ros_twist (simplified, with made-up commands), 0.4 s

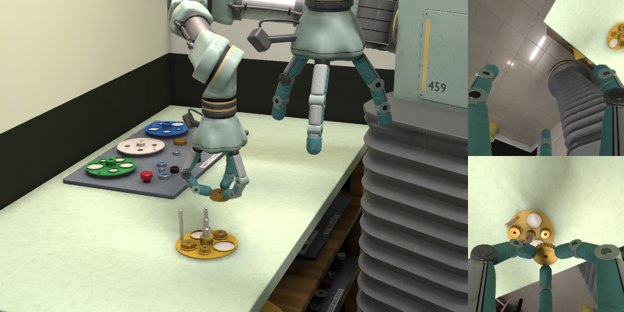R 402 -285 890, 0 -1 -100, -82 57 0, 29, tips 0 -23 132, 19 11 132, -19 11 133. L 518 45 1122, 0 0 -100, 0 -100 0, 142, tips 0 82 147, 71 -41 147, -71 -41 147. Base. Camera 1269 656 1430, -65 -68 -34, -72 69 -1

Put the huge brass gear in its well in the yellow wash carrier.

right_twist: {linear: {x: 0.030, y: 0.034, z: -0.116}, angular: {x: 0.00, y: 0.00, z: 0.00}}
right_gripper: {position: 0.014}
right_thumb: {thumb_x: 0.000, thumb_y: 0.000, thumb_z: 0.000}
right_index: {index_x: 0.000, index_y: 0.000, index_z: 0.000}
right_middle: {middle_x: 0.000, middle_y: 0.000, middle_z: 0.000}
left_twist: {linear: {x: 0.000, y: 0.000, z: 0.000}, angular: {x: 0.00, y: 0.00, z: 0.00}}
left_gripper: {position: 0.142}
left_thumb: {thumb_x: 0.000, thumb_y: 0.000, thumb_z: 0.000}
left_index: {index_x: 0.000, index_y: 0.000, index_z: 0.000}
left_middle: {middle_x: 0.000, middle_y: 0.000, middle_z: 0.000}
cmd_vel: {linear: {x: 0.000, y: 0.000}, angular: {z: 0.000}}
